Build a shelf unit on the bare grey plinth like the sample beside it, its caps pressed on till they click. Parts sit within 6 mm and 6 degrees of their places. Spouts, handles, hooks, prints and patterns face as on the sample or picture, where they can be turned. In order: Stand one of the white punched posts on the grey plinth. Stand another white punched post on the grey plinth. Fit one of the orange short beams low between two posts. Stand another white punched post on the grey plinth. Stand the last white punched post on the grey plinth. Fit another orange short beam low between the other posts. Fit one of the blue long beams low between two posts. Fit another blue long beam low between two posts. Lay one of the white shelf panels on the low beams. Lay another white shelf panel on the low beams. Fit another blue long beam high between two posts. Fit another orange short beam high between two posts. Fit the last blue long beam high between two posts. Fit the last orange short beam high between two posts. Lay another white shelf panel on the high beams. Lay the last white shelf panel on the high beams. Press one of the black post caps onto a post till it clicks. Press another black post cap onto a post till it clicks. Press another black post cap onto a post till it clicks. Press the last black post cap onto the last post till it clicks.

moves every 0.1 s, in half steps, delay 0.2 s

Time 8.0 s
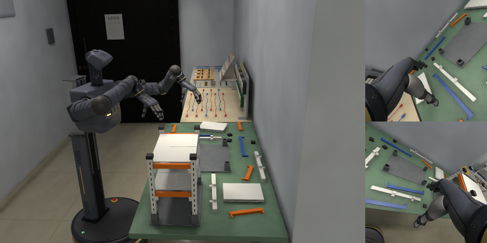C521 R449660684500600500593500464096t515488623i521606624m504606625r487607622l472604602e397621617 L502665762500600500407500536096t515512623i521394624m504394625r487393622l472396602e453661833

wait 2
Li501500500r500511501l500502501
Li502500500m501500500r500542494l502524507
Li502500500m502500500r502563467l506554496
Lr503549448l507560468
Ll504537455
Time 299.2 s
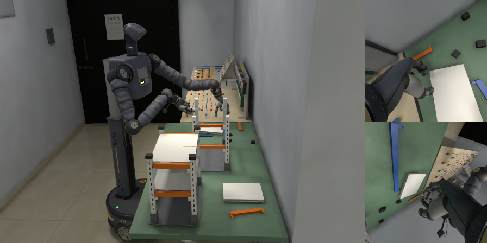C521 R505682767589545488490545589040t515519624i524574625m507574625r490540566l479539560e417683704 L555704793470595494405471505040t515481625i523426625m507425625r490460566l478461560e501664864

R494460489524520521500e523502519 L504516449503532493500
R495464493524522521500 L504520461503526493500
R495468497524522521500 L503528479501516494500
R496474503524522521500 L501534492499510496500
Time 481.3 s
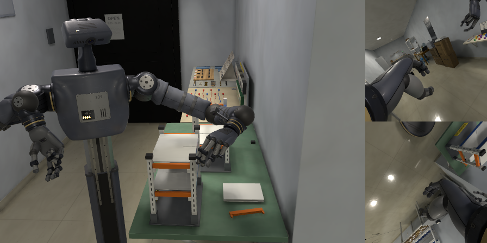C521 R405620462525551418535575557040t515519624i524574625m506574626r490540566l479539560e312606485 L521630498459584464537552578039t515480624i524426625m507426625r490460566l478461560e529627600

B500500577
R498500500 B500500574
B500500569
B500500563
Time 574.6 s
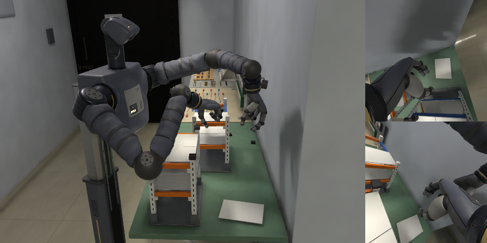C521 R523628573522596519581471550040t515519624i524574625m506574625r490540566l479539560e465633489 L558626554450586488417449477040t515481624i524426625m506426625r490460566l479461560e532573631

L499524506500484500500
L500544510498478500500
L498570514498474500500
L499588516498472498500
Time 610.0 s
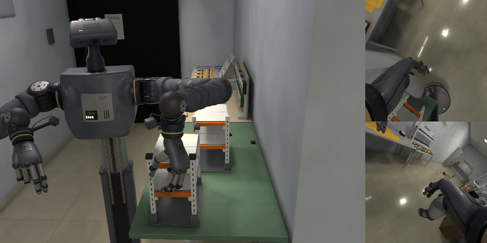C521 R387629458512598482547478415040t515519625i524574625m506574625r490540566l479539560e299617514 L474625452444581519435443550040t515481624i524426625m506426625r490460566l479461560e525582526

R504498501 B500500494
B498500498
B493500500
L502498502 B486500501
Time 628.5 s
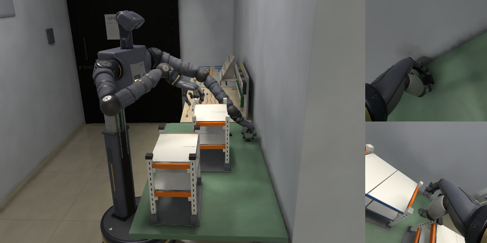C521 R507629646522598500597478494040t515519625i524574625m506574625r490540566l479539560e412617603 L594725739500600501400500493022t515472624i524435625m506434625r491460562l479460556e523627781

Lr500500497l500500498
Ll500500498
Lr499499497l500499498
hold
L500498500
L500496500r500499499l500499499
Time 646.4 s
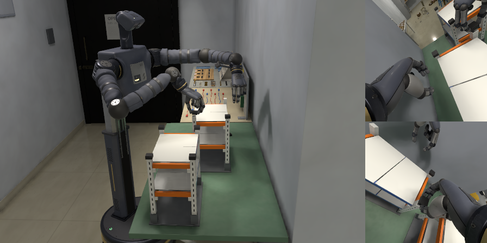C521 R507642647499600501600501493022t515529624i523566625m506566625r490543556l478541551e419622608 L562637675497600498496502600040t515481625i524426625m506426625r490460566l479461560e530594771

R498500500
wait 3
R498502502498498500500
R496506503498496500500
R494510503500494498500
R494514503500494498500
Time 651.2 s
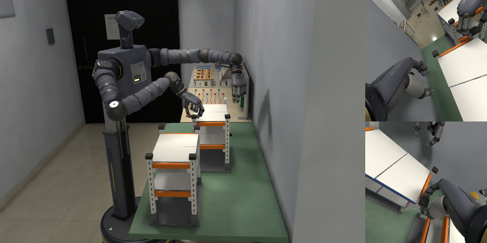C521 R506648648500600500600500492030t513526624i521570625m509571625r490543556l478541551e417625608 L562637675497600498496502600040t515481625i524426625m506426625r490460566l479461560e530594771

Rm498499500r500499504l500500503
Rr500501503l500500503
R500496500r500500502l500500502
R500492500
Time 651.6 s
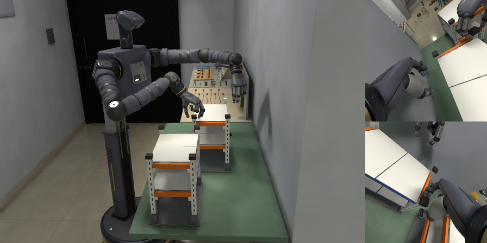C521 R505648648500600500600500492041t514519624i523574625m507575625r490541562l478540557e417625608 L562637675497600498496502600040t515481625i524426625m506426625r490460566l479461560e530594771

R500484498t501501500r500500502
R497474496r500500502l501500501
R495460493r500499501
R491448493500498500500r500499501
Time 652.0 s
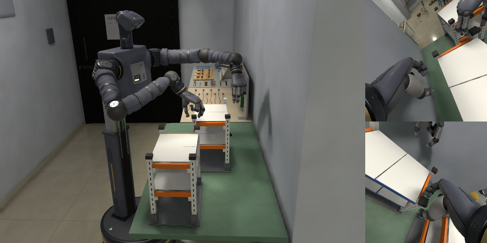C521 R505644647500600500600500492040t515519624i523574625m506575625r490541565l478540559e417623607 L562637675497600498496502600040t515481625i524426625m506426625r490460566l479461560e530594771

R482446503500494500500l500499501
R475448510502492500500
R477462510502492500500
R485474508502494500500
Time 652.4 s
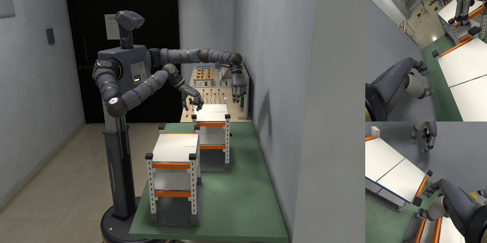C521 R502633648500600500600500496040t515519624i523574625m506575625r490540566l479539560e418619606 L562637675497600498496502600040t515481625i524426625m506426625r490460566l479461560e530594771

R493490505
R498498500
hold
R500500500
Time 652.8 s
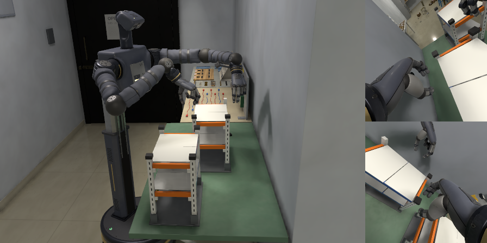C521 R500630649500600501600500499040t515519624i523574625m506575625r490540566l479539560e417617605 L562636675497600498496502600040t515481625i524426625m506426625r490460566l479461560e530594771

B500500501
B500500510
B500500526
R503500504 L503500504 B500500545
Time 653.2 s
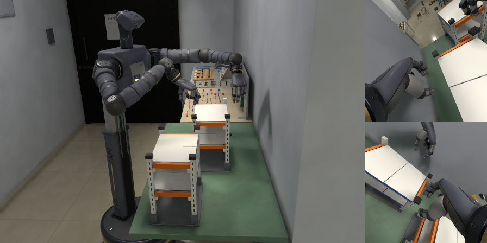C521 R500630649500600501600500499040t515519624i523574625m506575625r490540566l479539560e418617605 L562636676497600498495502600040t515481625i524426625m506426625r490460566l479461560e529594772

L504500510498498500500 B500500557
B500500563
R501498506 L501500506 B500500562
B500500554
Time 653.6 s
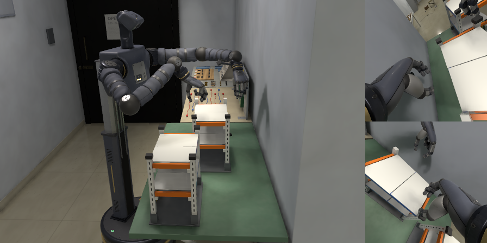C521 R514630666500600501599500515040t515519624i523574625m506575625r490540566l479539560e439617609 L570637703497600497479502598040t515481625i524426625m506426625r490460566l479461560e522594792

B500500541
B500500523
R497500494 L499500494
R497500494 L499500492
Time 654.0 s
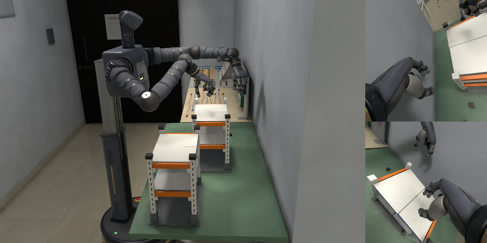C521 R522630681499600501596500528040t515519624i523574625m506575625r490540566l479539560e455617615 L573636725497600496466503594040t515481625i524426625m506426625r490460566l479461560e514594807

L499500494
hold
R500500502
hold
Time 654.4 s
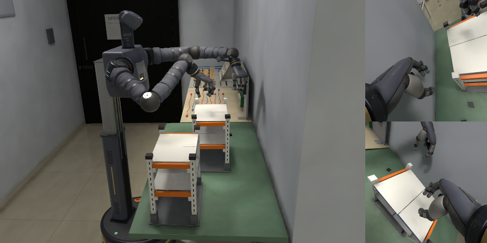C521 R521630680500600501596500528040t515519624i523574625m506575625r490540566l479539560e455617615 L573637723498600497466502594040t515481625i524426625m506426625r490460566l479461560e514594806

hold
hold
hold
L499508504
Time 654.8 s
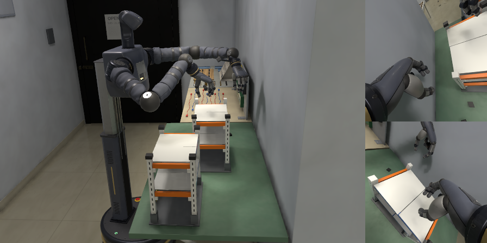C521 R521630680500600501596500528040t515519624i523574625m506575625r490540566l479539560e455617615 L573637724497600496466502594040t515481625i524426625m506426625r490460566l479461560e514594806

L498520511
L497536521
L497550529502502500500
L494568537
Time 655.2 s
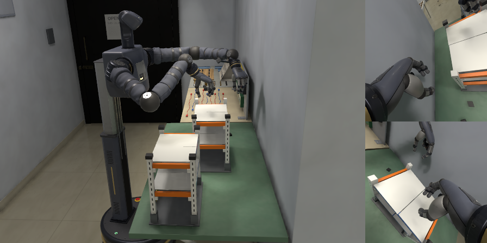C521 R521630680500600501596500528040t515519624i523574625m506575625r490540566l479539560e455617615 L572642727498600497467502594040t515481625i524426625m506426625r490460566l479461560e514596809

L493580544
L493588548e482536537
L493588548500502498500
L491588548502502498500
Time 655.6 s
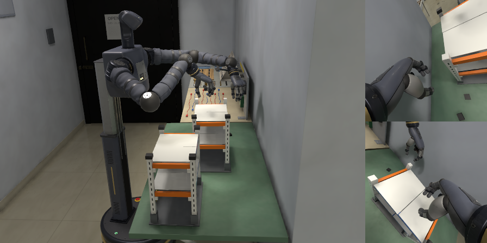C521 R521630680500600501596500528040t515519624i523574625m506575625r490540566l479539560e455617615 L571657735498600497467502594040t515481625i524426625m506426625r490460566l479461560e511604815

L491588548
L493588548
L493588548502502500500e484536515
L493588548e482534513
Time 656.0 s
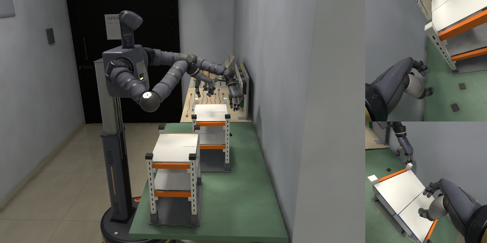C521 R521630680500600501596500528040t515519624i523574625m506575625r490540566l479539560e455617615 L569679746499600498468501595040t515481625i524426625m506426625r490460566l479461560e507613821

L493588548e483538509
L491588548
L493586546502502498500
L493584542
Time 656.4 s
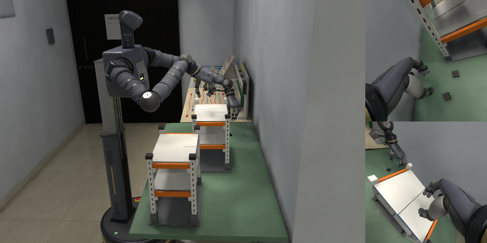C521 R521630680500600501596500528040t515519624i523574625m506575625r490540566l479539560e455617615 L568696756499600499469501595040t515481625i524426625m506426625r490460566l479461560e503621823

L494580535
L497566521
L499550508
L500532500
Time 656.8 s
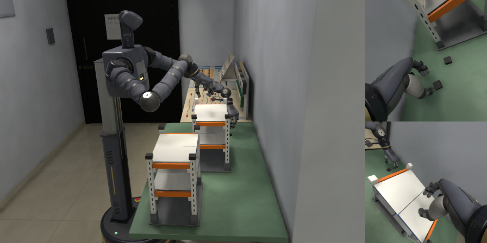C521 R521630681500600501596500528040t515519624i523574625m506575625r490540566l479539560e455617615 L567713763499600500470500595040t515481625i524426625m506426625r490460566l479461560e500631820

L498518500
L500508500
hold
hold
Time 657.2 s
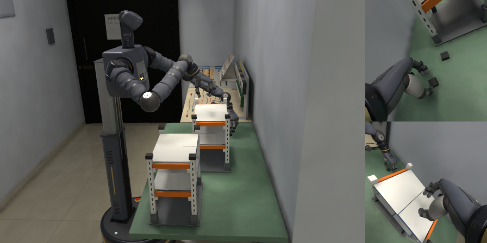C521 R521630680500600501596500528040t515519624i523574625m506575625r490540566l479539560e455617615 L567718763500600500470500595040t515481625i524426625m506426625r490460566l479461560e500634818

hold
L498508500
L496516501502502500500
L496526501
L498528498
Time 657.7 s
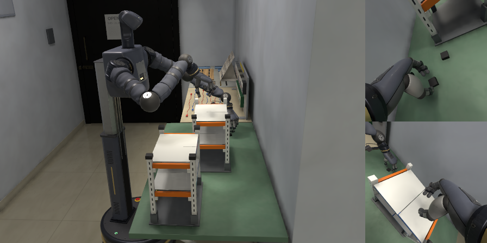C521 R521630680500600501596500528040t515519624i523574625m506575625r490540566l479539560e455617615 L567719764500600500470500595040t515481625i524426625m506426625r490460566l479461560e500635817

L498522500
L500512500
L500506500
Le502496500
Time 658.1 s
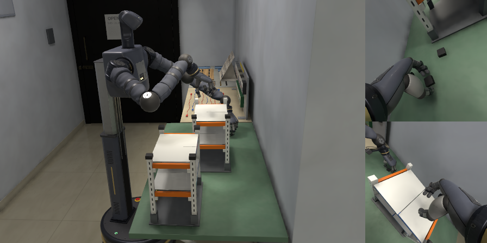C521 R521630680500600501596500528040t515519624i523574625m506575625r490540566l479539560e455617615 L567724763500600500471499596040t515481625i524426625m506426625r490460566l479461560e499637813

hold
hold
Lt500495500i500504500m500504500
Lt500488500i500512500m500512500
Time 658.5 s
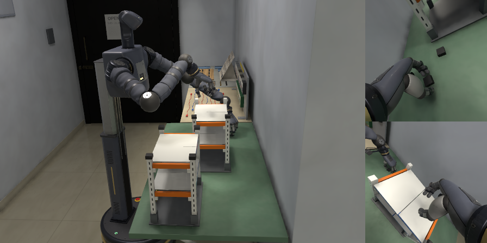C521 R521630680500600501596500528040t515519624i523574625m506575625r490540566l479539560e455617615 L567725763500600500471500596040t515481625i524426625m506426625r490460566l479461560e500637813

Lt500495499i500503499m500502499
Lt500498500i500502500m500502500
Lt500497500i499502500m500502500
Lt501489498i499508499m500507499r500500498l500499498
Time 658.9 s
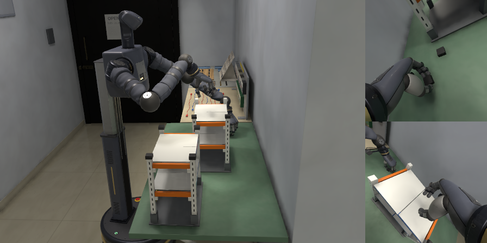C521 R521630680500600501596500528040t515519624i523574625m506575625r490540566l479539560e455617615 L567725763500600500471499596027t515474624i524432625m506431625r490460566l479461560e500637813

Lt501482495i499510498m500509497r500500497l501500497
Lt502480493i499510497m500509496r500500497l501500497
Lt502480494i499511497m499510497r500500497l501499497
Lr500500497l501500498
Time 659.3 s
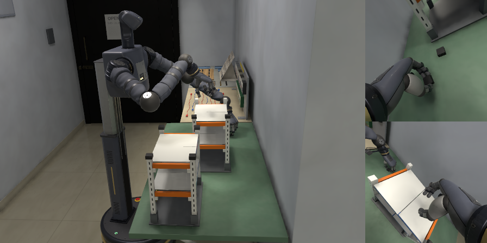C521 R521630680500600501596500528040t515519624i523574625m506575625r490540566l479539560e455617615 L566725763500600500471499596022t515471624i524434625m507434625r490460563l479461557e500637813

Lr500500497l500500498
Lm500510496r500500497l500500498
hold
Lr500499498l500499498
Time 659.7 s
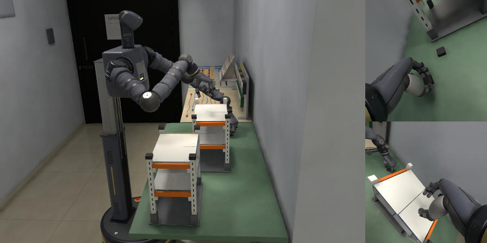C521 R521630680500600501596500528040t515519624i523574625m506575625r490540566l479539560e455617615 L566725763500600500471499596022t515472624i524435625m506435625r490460560l479461554e500637813

L500496500
L500492500
L500486500r499499499l500499499
L500478500
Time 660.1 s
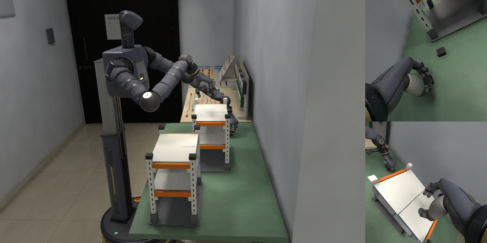C521 R521630680500600501596500528040t515519624i523574625m506575625r490540566l479539560e455617615 L567724763500600501471499596022t515472624i524435625m507435625r490459558l479459552e500637814

L497460496498504500500
L495442495498508500500r500499499
L492420489498510502500e508454535
L489404482498510502500e510444537
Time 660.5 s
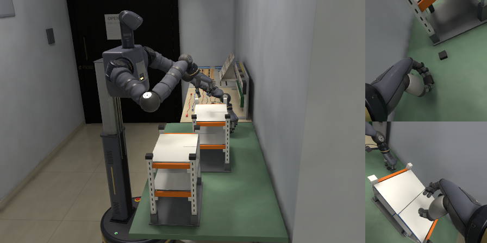C521 R521630680500600501596500528040t515519624i523574625m506575625r490540566l479539560e455617615 L566716763500600500473500596022t515472624i524435625m507435625r490458557l478459551e500632819

L486394478498508502500
L484394478498508502500
L486394478498508502500
L486394476498508502500
